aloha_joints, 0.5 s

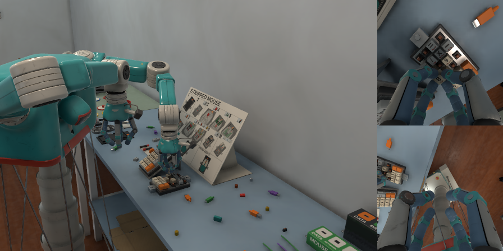R joints 105 66 -83 129 -71 81 69, 336 -185 262, 1 -1 -100, -97 -24 -1, 29, tips 0 -21 123, 22 0 123, 0 21 123, -21 0 123. L joints 85 23 -86 83 -94 75 25, 450 23 68, 0 0 -100, 61 -79 0, 12, tips 0 12 123, 13 0 123, 0 -13 123, -12 0 123. Torso joints 437. Base. Camera 660 -1132 702, -11 92 -37, 99 12 1
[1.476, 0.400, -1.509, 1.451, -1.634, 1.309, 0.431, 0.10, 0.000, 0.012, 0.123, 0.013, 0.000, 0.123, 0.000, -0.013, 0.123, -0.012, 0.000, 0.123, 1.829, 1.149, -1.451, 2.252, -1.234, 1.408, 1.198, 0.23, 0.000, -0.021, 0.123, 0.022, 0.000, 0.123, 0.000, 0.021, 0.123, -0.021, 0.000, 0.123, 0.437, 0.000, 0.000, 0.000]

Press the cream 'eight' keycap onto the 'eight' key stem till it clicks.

[1.442, 0.374, -1.532, 1.407, -1.660, 1.278, 0.413, 0.00, 0.000, 0.006, 0.119, 0.003, 0.001, 0.118, 0.000, -0.004, 0.119, -0.003, 0.001, 0.119, 1.829, 1.149, -1.451, 2.252, -1.234, 1.408, 1.199, 0.23, 0.000, -0.021, 0.123, 0.021, 0.000, 0.123, 0.000, 0.022, 0.123, -0.021, 0.000, 0.123, 0.437, 0.000, 0.000, 0.000]
